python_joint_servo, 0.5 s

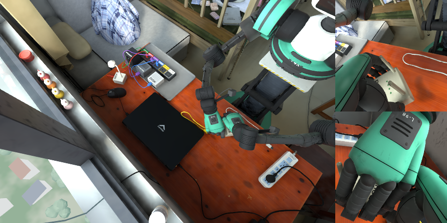R joints 54 24 -33 88 72 -81 -11, 547 -46 106, -23 22 -95, 60 80 4, 2, tips 18 34 107, 19 59 109, 6 43 65, -9 41 58, -21 40 53. L joints 81 11 -62 62 -80 102 107, 497 -12 124, -10 9 -99, 61 79 1, 63, tips 15 -8 124, 22 -86 125, 4 -86 125, -12 -86 122, -27 -85 109. Torso joints 208. Base. Camera 878 -27 878, -26 -31 -91, -71 70 -3
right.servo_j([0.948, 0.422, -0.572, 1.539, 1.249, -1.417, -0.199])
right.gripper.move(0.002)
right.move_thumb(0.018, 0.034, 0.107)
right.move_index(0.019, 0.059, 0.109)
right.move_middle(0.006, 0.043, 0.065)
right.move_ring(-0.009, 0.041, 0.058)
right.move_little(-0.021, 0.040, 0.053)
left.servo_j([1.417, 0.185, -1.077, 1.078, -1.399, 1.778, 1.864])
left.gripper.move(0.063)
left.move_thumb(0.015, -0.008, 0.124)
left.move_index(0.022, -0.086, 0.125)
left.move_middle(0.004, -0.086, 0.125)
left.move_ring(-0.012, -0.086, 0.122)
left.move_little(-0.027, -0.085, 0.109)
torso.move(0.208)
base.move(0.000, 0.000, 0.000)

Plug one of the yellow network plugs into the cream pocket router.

right.servo_j([0.938, 0.422, -0.577, 1.562, 1.241, -1.414, -0.180])
right.gripper.move(0.000)
right.move_thumb(0.022, 0.062, 0.084)
right.move_index(0.025, 0.029, 0.083)
right.move_middle(0.006, 0.045, 0.062)
right.move_ring(-0.010, 0.042, 0.057)
right.move_little(-0.022, 0.042, 0.051)
left.servo_j([1.417, 0.186, -1.077, 1.082, -1.398, 1.777, 1.866])
left.gripper.move(0.048)
left.move_thumb(0.020, -0.067, 0.101)
left.move_index(0.021, -0.051, 0.118)
left.move_middle(0.005, -0.068, 0.122)
left.move_ring(-0.012, -0.077, 0.122)
left.move_little(-0.026, -0.082, 0.110)
